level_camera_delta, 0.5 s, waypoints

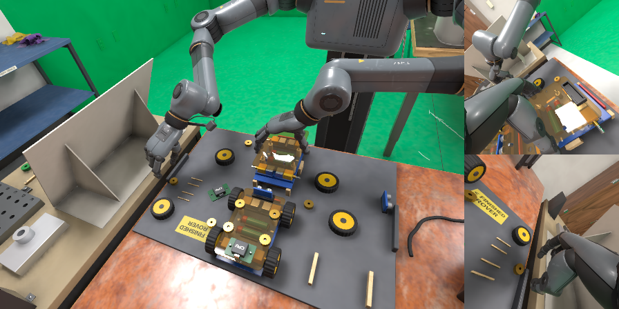R -260 519 508, -29 95 9, -60 -11 -79, 27, tips 16 16 123, 26 76 125, 6 43 74, -13 40 67. L 82 491 523, 0 100 0, 92 0 -40, 96, tips 17 18 120, 29 -109 122, 6 -106 124, -18 -106 121. Camera 595, -8 69 72, 99 12 0

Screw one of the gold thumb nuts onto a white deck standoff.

R501501500501500500499t500500500i500500500m500500500r500500500 L497515518500501500498t500487504i500507502m500501500r501506502
